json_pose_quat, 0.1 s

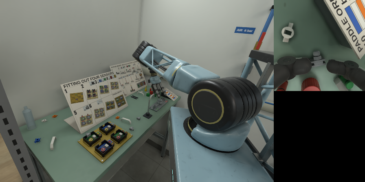R 221 -843 15, -27 4 -96, -44 88 16, 23, tips 0 -24 158, 30 125 156, 0 22 160, -30 123 158. Base. Camera 250 362 584, 12 -89 -43, -98 -17 8
{"arm": {"position": [0.221, -0.843, 0.015], "rotation": [0.126, 0.237, -0.962, -0.051], "gripper": 0.023, "thumb": [0.000, -0.024, 0.158], "index": [0.030, 0.125, 0.156], "middle": [0.000, 0.022, 0.160], "ring": [-0.030, 0.123, 0.158]}, "base": [0.000, 0.000, 0.000]}

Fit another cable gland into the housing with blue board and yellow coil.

{"arm": {"gripper": 0.016, "thumb": [0.000, -0.022, 0.158], "middle": [0.000, 0.017, 0.160], "ring": [-0.030, 0.125, 0.157]}}
